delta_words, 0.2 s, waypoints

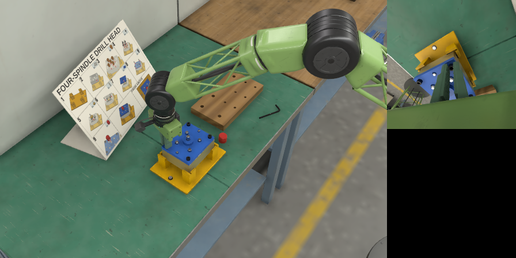R -84 1093 881, 0 100 0, -62 0 79, 10. Base. Camera 1202, 0 75 66, 100 0 0

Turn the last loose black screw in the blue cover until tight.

R up 1 cw 20 close 10 B500500500
